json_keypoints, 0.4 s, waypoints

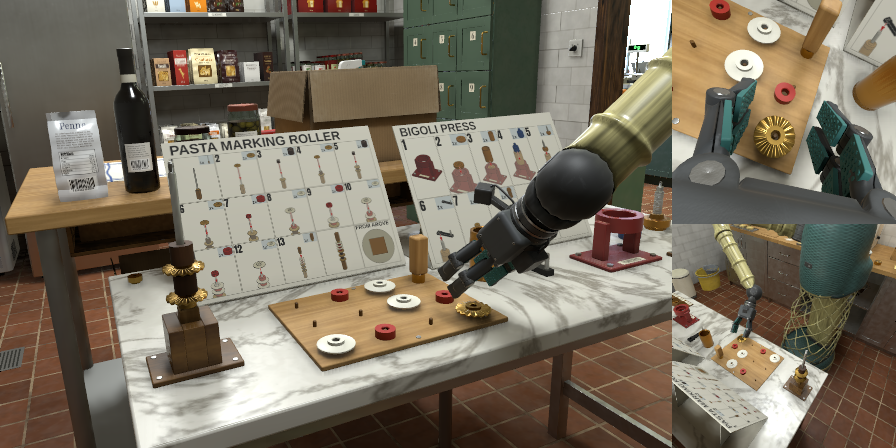R 711 37 65, 64 30 -71, 43 -90 0, 65. Camera -57 331 373, 96 -11 -27, -13 -99 -4
{"arm": {"points": [633.8, 0.5, 149.2, 692.5, 75.1, 64.3, 729.0, -1.8, 64.7]}}

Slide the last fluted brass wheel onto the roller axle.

{"arm": {"points": [634.4, -0.4, 115.3, 693.3, 74.2, 30.6, 729.7, -2.7, 30.9]}}
